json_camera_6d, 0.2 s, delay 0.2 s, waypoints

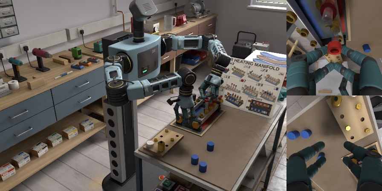R 193 113 1330, 2 89 46, -40 -41 82, 37, tips 19 -27 131, 19 27 131, -19 26 131, -19 -26 131. L 334 14 1528, -38 92 13, 62 35 -70, 21, tips 19 19 130, 19 -18 130, -19 -5 126, -19 6 126. Base. Camera 889, -2 -89 -46
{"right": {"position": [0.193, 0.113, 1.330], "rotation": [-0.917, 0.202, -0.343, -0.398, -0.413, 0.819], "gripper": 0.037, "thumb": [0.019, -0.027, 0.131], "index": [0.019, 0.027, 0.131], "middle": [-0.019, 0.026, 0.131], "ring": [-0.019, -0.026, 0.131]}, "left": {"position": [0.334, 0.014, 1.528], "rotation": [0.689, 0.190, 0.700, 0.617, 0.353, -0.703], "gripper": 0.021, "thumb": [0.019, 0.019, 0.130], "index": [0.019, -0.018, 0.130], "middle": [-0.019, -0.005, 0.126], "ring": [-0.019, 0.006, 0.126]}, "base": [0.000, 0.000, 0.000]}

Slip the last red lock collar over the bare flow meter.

{"right": {"position": [0.192, 0.113, 1.330], "rotation": [-0.917, 0.210, -0.339, -0.397, -0.412, 0.820], "gripper": 0.037, "thumb": [0.019, -0.027, 0.131], "index": [0.019, 0.027, 0.132], "middle": [-0.019, 0.026, 0.131], "ring": [-0.019, -0.027, 0.131]}, "left": {"position": [0.337, 0.019, 1.531], "rotation": [0.685, 0.189, 0.704, 0.619, 0.357, -0.699], "gripper": 0.006, "thumb": [0.019, 0.002, 0.123], "index": [0.019, 0.009, 0.117], "middle": [-0.019, 0.007, 0.119], "ring": [-0.019, -0.006, 0.119]}, "base": [0.000, 0.000, 0.000]}
